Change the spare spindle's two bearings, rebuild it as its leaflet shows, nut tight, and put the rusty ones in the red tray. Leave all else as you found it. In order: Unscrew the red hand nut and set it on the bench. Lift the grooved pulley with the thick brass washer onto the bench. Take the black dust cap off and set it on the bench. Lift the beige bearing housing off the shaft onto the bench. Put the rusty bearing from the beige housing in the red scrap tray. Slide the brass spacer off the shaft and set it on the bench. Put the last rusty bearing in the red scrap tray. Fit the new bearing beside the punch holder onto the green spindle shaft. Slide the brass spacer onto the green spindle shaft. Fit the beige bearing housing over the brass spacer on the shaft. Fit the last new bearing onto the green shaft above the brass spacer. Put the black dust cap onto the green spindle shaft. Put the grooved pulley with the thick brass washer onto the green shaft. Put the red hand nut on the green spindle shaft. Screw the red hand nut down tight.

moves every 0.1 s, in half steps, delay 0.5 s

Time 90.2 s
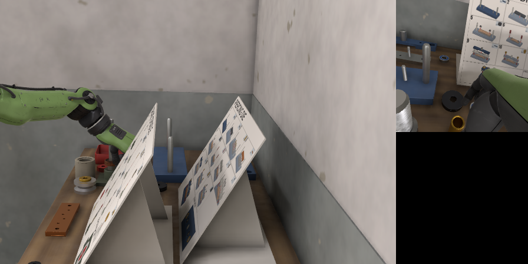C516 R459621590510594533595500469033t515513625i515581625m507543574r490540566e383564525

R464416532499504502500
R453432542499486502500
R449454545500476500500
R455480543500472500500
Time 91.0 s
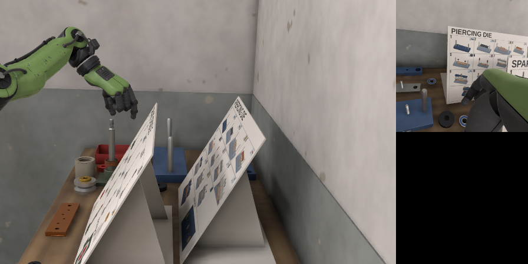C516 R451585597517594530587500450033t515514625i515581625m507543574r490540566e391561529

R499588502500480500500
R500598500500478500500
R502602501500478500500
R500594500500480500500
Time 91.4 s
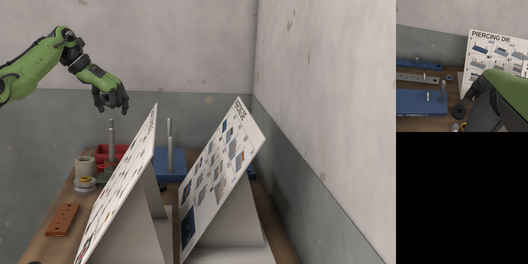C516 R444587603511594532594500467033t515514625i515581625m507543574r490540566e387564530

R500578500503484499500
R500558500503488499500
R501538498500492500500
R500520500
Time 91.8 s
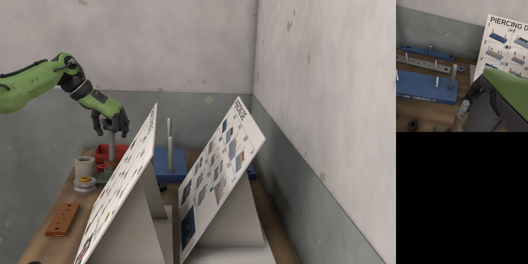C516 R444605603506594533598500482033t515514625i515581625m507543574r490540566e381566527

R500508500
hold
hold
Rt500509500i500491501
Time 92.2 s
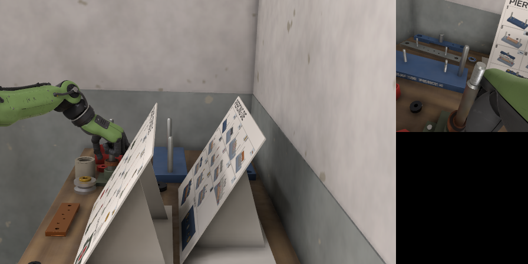C516 R444620603502594534600500493033t515514625i515581625m507543574r490540566e376568527

Rt500512500i500488501
Rt500511500i500488500
Rt500503499i500496499
Rt501507498i502491498m500500498r500500498
Rt501513497i502486497m500500497r500500497
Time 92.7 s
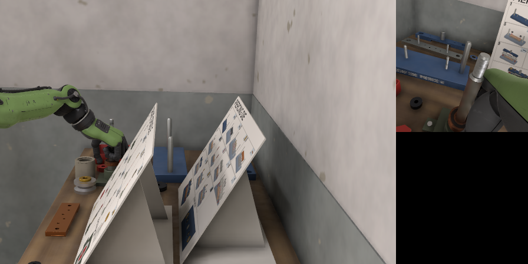C516 R444622603502594534600500494033t515514625i515581625m507543574r490540566e375569528

Rt501514497i502486497m500500497r500500497
Rt501516497i502484496m500500497r500500497
Rm500500497r500500497
Rm500500497r500500497
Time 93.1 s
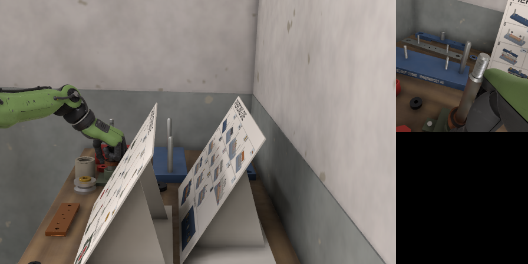C516 R444622603502594534600500494021t515521625i514572626m507543574r490540566e376569527

Rm500500497r500500497
hold
R500492500m500500497r500501497
R500478500500504500500
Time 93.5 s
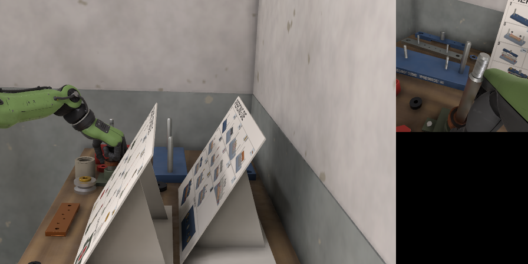C516 R444622603502594534600500493020t515522624i515571626m507543571r490540563e376569527

R500456500500508500500t502516496m500500497
R499434502500512500500m500501498r500501499
R499414502500518500500
R497398501500522500500
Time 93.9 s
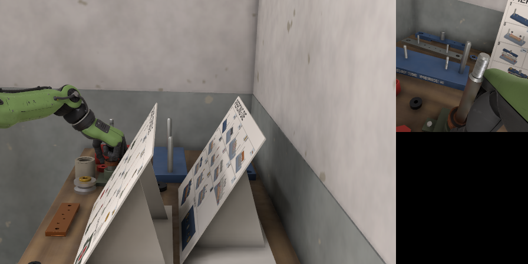C516 R444622603502594534600500493020t515522624i515571626m507543567r490540559e376569528

R497396501500524500500t502515497m500501499r499501499
R497402501500522500500
R498418504500518500500
R498436510500510500500
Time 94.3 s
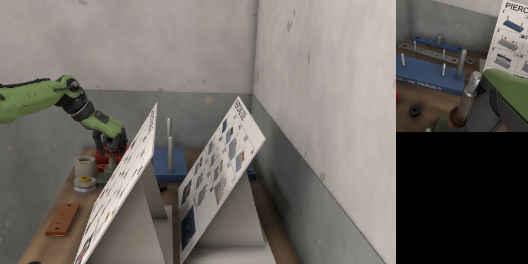C516 R444614603504594534599500488020t515522624i515571626m507544564r490541556e378568526

R497464521499500502500
R497492536499486502500
R497516551500476500500
R496532564500470500500
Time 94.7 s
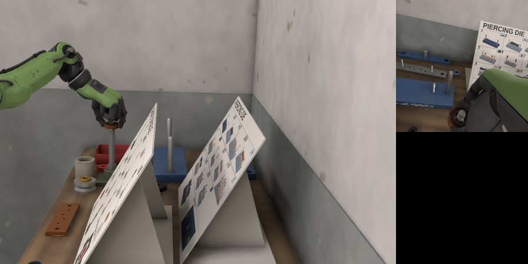C516 R444593603510594533596500473021t515522624i515571626m507545563r489543555e384565528

R494544574500466500500
R491552584500464500500
R491554590501464498500
R491556594503466499500
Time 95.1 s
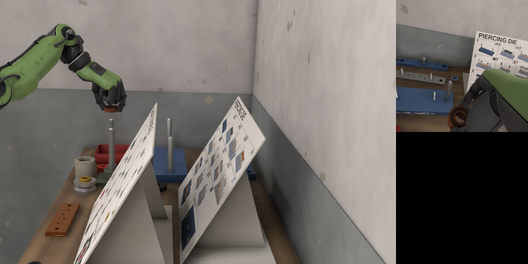C516 R444585607509594533596500472021t515522624i515571626m507545562r489543555e386565534

R490558596503470499500
R490558596500472500500
R491558594500474500500
R492556593501476498500
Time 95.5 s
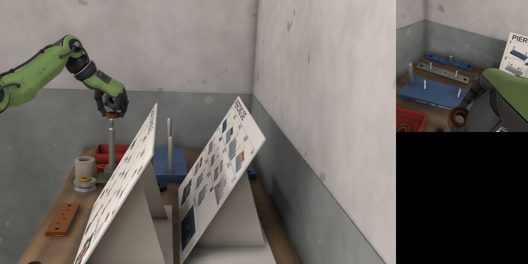C516 R443594622501594534600500495021t515522624i515571626m507545562r489543555e381570545

R492558582501480498500
R493558565500486500500
R497554542500490500500
R497542521
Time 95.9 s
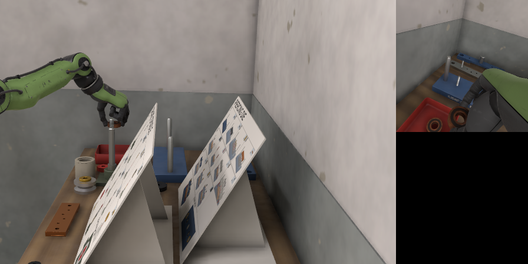C516 R440605641494594534599500517021t515522624i515571626m507545562r489543555e376572561

R500526504
R500512500t503516497
hold
hold
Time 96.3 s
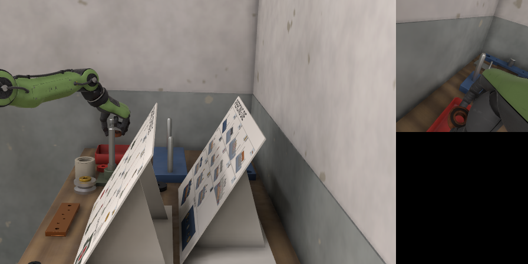C516 R439617658489594532595500531021t515522624i515571626m507545562r489543555e376568576

R500498500
R501504498
R501516498
R500530500
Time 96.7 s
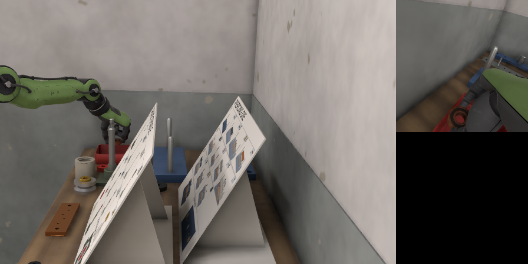C516 R438624661488594532594500534021t515522624i515571626m507545562r489543555e376567579

R497540501500498500500
R498540499
R500530500
R500518500t500515496
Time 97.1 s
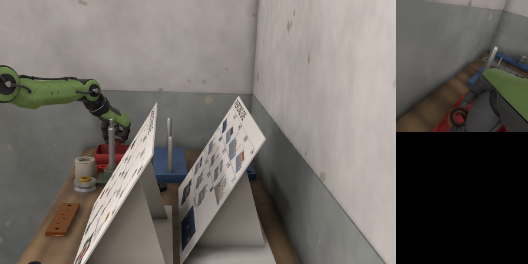C516 R439624661488594532594500534021t517522625i515571626m507545562r489543555e376567579

R500506500
hold
R501500498
hold
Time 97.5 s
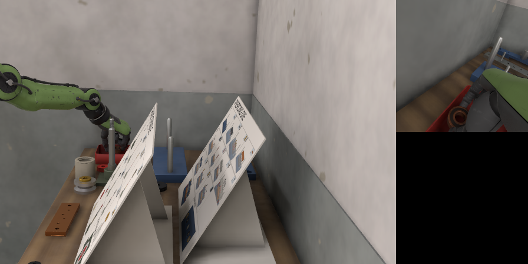C516 R438631661488594532594500534021t517522625i515571626m507545562r489543555e377566581

Rt501508499i501492499
Rt501500500i500500501
Rt500499500i500501500
Rt500498500i500502500
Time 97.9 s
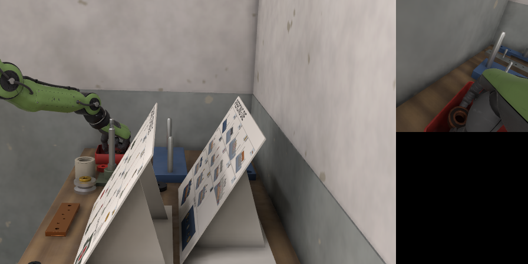C516 R438633661488594532594500534021t515522624i515571626m507545562r489543555e377565582

Rt500497500i500504499
Rt500493500i500508500m500499503r500499503
Rt500495500i500507500m500499506r501498506
Ri500503500r501498508
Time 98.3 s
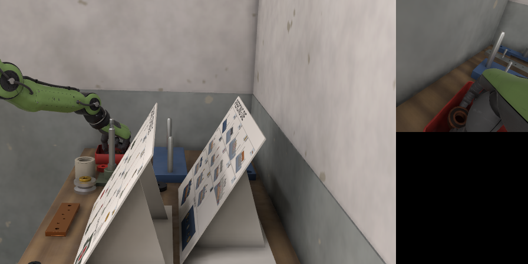C516 R439633661488594532594500534023t516521624i515572626m507545562r489543555e377565582

Rm500500506
Rm500500506r500500504
hold
Rr500500502
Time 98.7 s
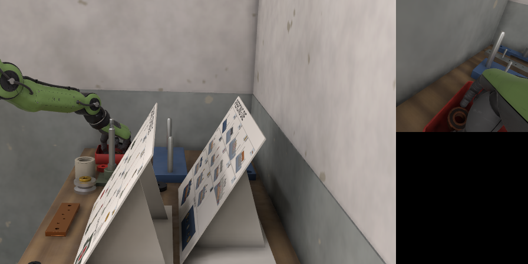C516 R439634661488594532594500534031t516516624i515578626m507544564r489542557e377565582

R500492500
R500478500m500500501
R500460500
R501444498500502500500
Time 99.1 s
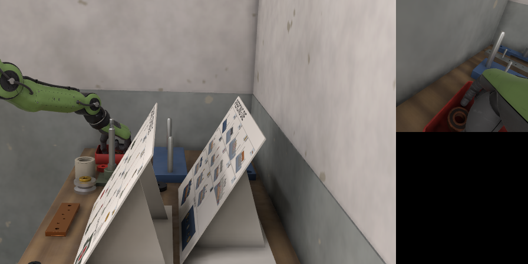C516 R439634661488594532594500534032t515514624i515580626m507544572r490541565e377565582

R508442488500506500500
R517450471500510500500
R528460451500516500500
R539464432500522500500
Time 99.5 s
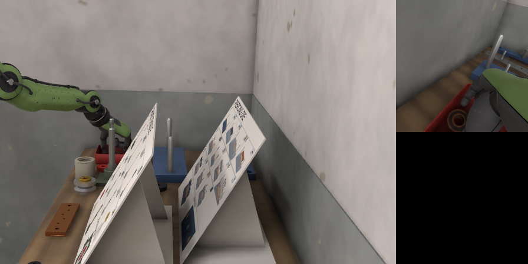C516 R439631661488594532594500534033t515514624i515580626m507544574r490540566e377566581

R546462420500526500500
R551460415500528500500
R552460413500530500500
R552460412500532500500
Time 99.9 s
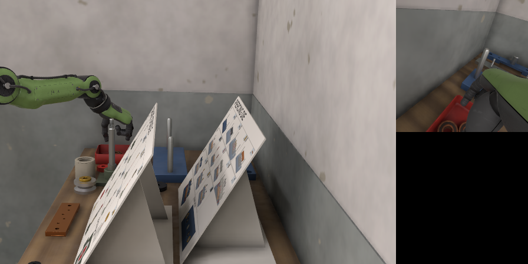C516 R441620657490594533596500529033t515514624i515580626m507544574r490540566e377568576

R552460412500534500500
R552462413500536500500
R550462417500536500500
R546464420497536501500
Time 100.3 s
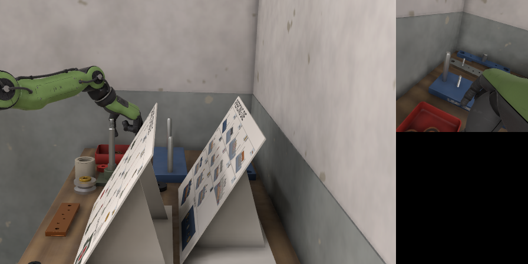C516 R451612640496594534599500511033t515514624i515580626m507544574r490540566e380569564

R545464424497536501500
R542466429500536500500
R539468432500536500500
R538468434500538500500
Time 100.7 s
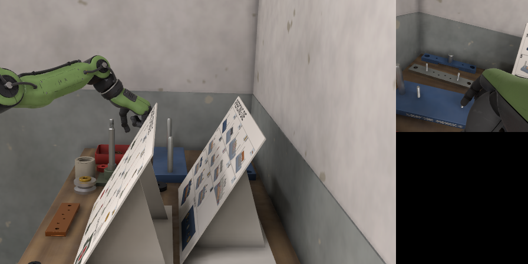C516 R462604623505594535599500486033t515514624i515580626m507544574r490540566e387567552

R537470437500536500500
R536472439500536500500
R535472441498536499500
R535470441498536499500
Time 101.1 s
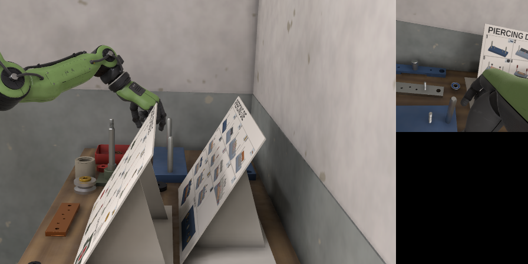C516 R471597607513594532592500461033t515514624i515580626m507544574r490540566e393562545

R534472443499536502500
R534472443500538500500
R532474442500536500500
R533472440498536499500
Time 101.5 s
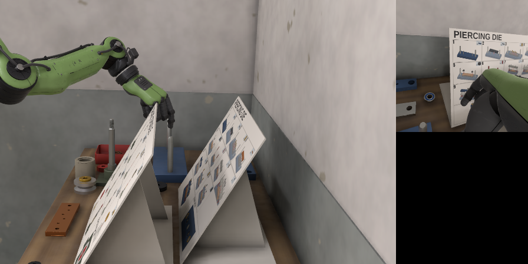C516 R478591595521594528579500439033t515514624i515580626m507544574r490540566e399557541

R533472440500536500500
R535470441500534500500
R530474448500528500500
R522480460500520500500
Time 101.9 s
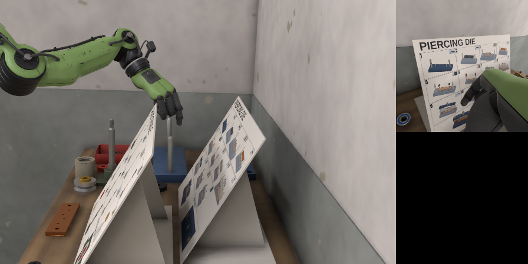C516 R486586583528594521560500420033t515514624i515580626m507544574r490540566e404552541

R511490476500510500500
R505494489500504500500
hold
hold
